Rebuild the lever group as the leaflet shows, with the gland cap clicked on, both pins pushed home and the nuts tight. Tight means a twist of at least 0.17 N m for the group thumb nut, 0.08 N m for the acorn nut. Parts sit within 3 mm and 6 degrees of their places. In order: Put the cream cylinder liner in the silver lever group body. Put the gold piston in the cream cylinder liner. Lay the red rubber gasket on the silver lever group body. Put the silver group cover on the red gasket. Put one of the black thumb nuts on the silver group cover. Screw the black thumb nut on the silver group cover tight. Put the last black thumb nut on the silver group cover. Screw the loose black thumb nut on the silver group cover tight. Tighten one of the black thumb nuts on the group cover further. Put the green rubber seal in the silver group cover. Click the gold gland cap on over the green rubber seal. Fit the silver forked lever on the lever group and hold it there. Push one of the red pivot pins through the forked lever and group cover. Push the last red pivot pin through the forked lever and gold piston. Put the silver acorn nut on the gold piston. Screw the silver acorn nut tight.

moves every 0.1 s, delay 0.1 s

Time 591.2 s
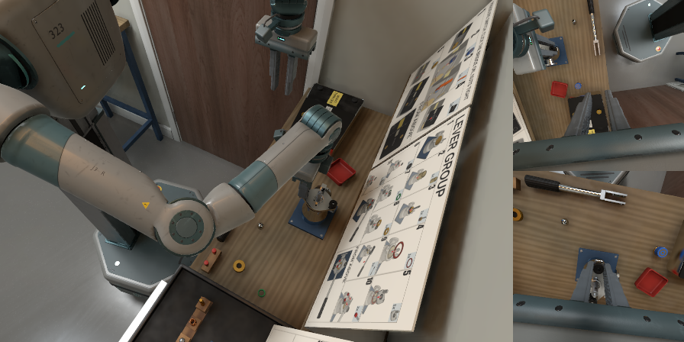C556 R535698367500600500554500584021e468640315 L517649414500600500412500548028e510561496

R499499499500574500500
R499499499500574500500e495520517
R499499499500574500500
R499499499500570500500
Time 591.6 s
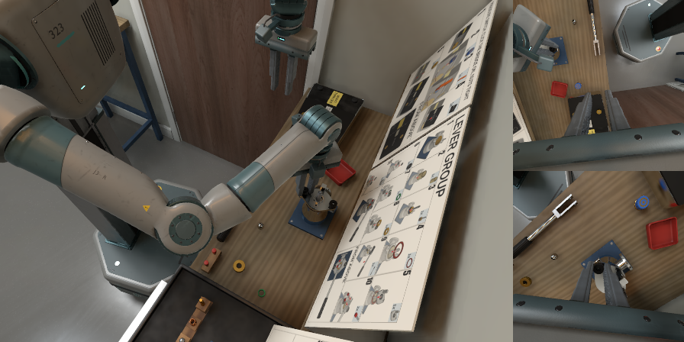C556 R535698367500600500599500517021e466646318 L517649414500600500412500548028e510561496

R499499499500551500500
R499499499500529500500
hold
hold
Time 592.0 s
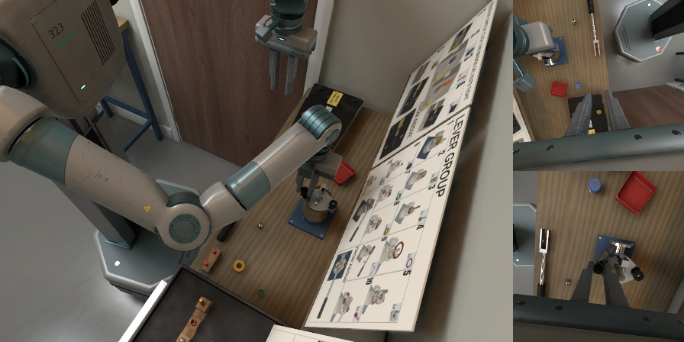C556 R535699367500600500589500455021e464651323 L517649414500600500412500547028e510561496

hold
hold
R499499499500499500515
R499499499500499500507
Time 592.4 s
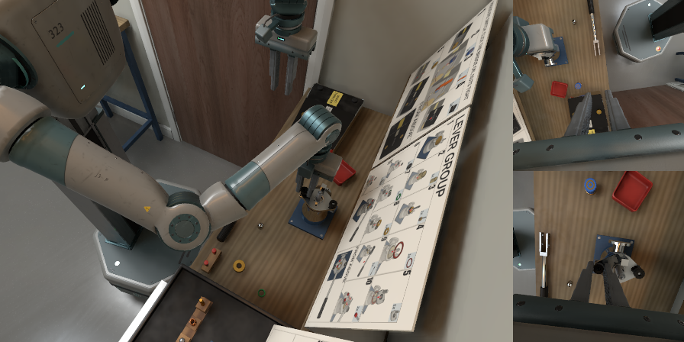C556 R535699367500600500588500452021e464652323 L517649414500600500412500548028e510561496

hold
hold
R498499500500488500500
R498498500500467500500e507482487
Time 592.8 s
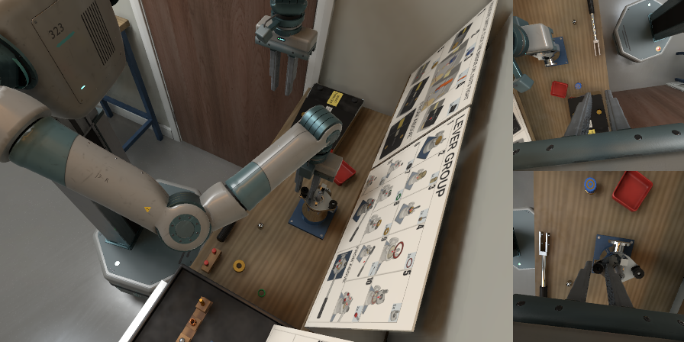C556 R535699367500600500588500453028e464652323 L518649413500600500412500548028e511561496

R499498500500447500500
R499499499500434500500
R498499500500430500500
R498499499500429500500
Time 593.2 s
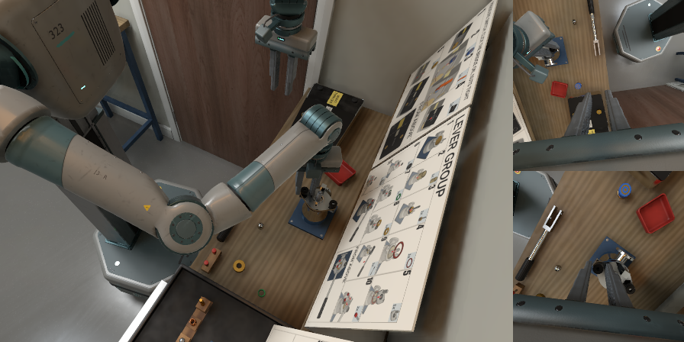C556 R535698367500600500600500507028e466646319 L518649414500600500412500548028e510561496

R498498500501429500500
R498499500501429500500
R499499499501429500500
R499499500501428500500
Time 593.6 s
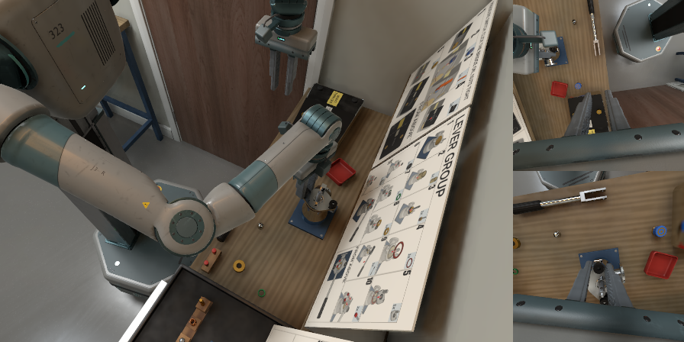C556 R535698367500600500564500577028e468639315 L517649414500600500412500548028e510561496

R499498500500428500500
R498499500500428500500
R499499500500429500500
R499499499501429500500
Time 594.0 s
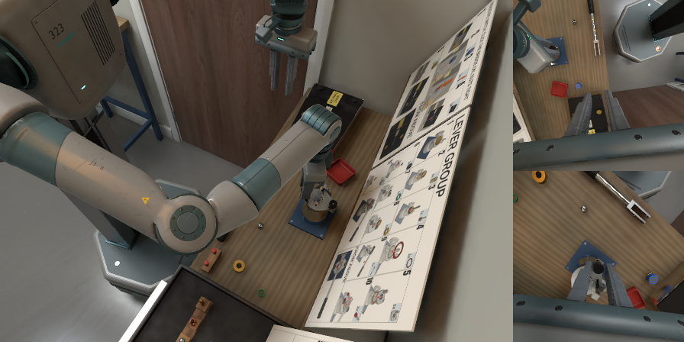C556 R535699367500600499489501599028e470634312 L518649414500600500412500547028e510561496

R499498499501429500500
R498499499501429500500
R498498500500429500500
R498499500500429500500
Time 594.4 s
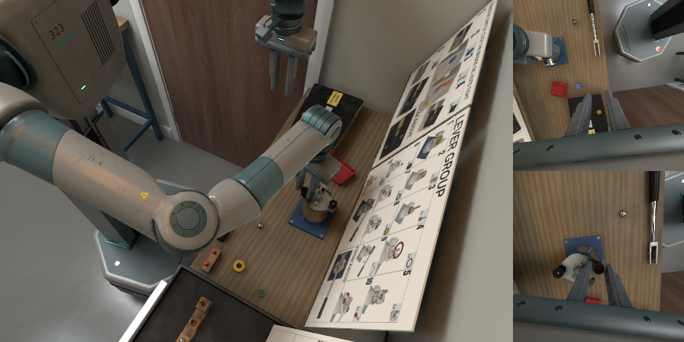C556 R535698367500600500421500562028e471629310 L517649414500600500412500548028e510561496

R499499500500428500500e503492501
R499499500500428500500
R499499500500428500500
R499498499500429500500
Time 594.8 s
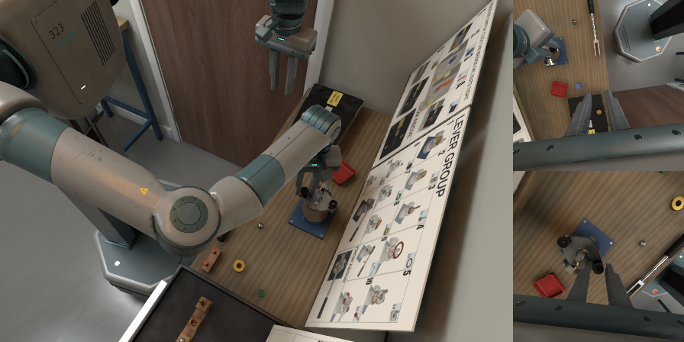C556 R535699367500600500401500486028e472626310 L517649414500600500412500548028e510561496

R499499499500429500500
R498499500500429500500
R498499500500429500500
R499498500500429500500
